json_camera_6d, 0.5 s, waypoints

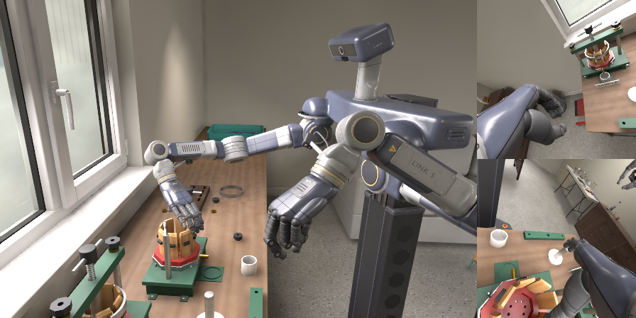R -172 201 1031, 0 95 31, 69 23 -69, 96, tips 15 -36 106, 21 130 107, 4 130 108, -12 130 105, -31 123 85. L 89 159 582, -1 95 31, 93 -10 36, 16, tips 15 -31 125, 24 -63 125, 6 -63 125, -10 -41 66, -21 -39 60. Base. Camera 735, 1 -95 -31
{"right": {"position": [-0.172, 0.201, 1.031], "rotation": [0.728, -0.218, 0.650, 0.685, 0.227, -0.692], "gripper": 0.096, "thumb": [0.015, -0.036, 0.106], "index": [0.021, 0.130, 0.107], "middle": [0.004, 0.130, 0.108], "ring": [-0.012, 0.130, 0.105], "little": [-0.031, 0.123, 0.085]}, "left": {"position": [0.089, 0.159, 0.582], "rotation": [-0.372, -0.292, 0.881, 0.928, -0.105, 0.357], "gripper": 0.016, "thumb": [0.015, -0.031, 0.125], "index": [0.024, -0.063, 0.125], "middle": [0.006, -0.063, 0.125], "ring": [-0.010, -0.041, 0.066], "little": [-0.021, -0.039, 0.060]}, "base": [0.000, 0.000, 0.000]}

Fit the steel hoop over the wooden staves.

{"right": {"position": [-0.168, 0.135, 1.037], "rotation": [0.849, -0.170, 0.500, 0.528, 0.265, -0.807], "gripper": 0.096, "thumb": [0.015, -0.033, 0.109], "index": [0.021, 0.127, 0.110], "middle": [0.004, 0.129, 0.109], "ring": [-0.012, 0.129, 0.107], "little": [-0.030, 0.124, 0.085]}, "left": {"position": [0.089, 0.159, 0.582], "rotation": [-0.372, -0.292, 0.881, 0.928, -0.105, 0.357], "gripper": 0.017, "thumb": [0.015, -0.032, 0.125], "index": [0.024, -0.063, 0.125], "middle": [0.006, -0.063, 0.125], "ring": [-0.010, -0.041, 0.066], "little": [-0.021, -0.039, 0.059]}, "base": [0.000, 0.000, 0.000]}
